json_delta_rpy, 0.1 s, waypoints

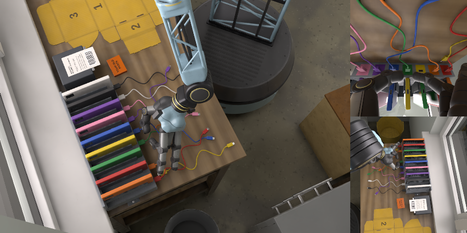R 756 -113 794, 51 -37 -77, 65 76 6, 19, tips 0 -24 159, 30 125 157, 0 18 160, -30 124 157. Camera 1074 108 2052, -31 -13 -94, -38 92 0

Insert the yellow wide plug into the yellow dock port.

{"arm": {"position": {"x": 43.6, "y": 52.9, "z": 10.6}, "rotation": {"roll": 1.3, "pitch": -2.6, "yaw": -3.9}, "grip": 0.10, "thumb": {"thumb_x": 0.0, "thumb_y": 2.4, "thumb_z": -0.3}, "index": {"index_x": 0.0, "index_y": -0.6, "index_z": 0.4}, "middle": {"middle_x": 0.0, "middle_y": -0.1, "middle_z": 0.1}, "ring": {"ring_x": 0.0, "ring_y": -0.2, "ring_z": 0.5}}}
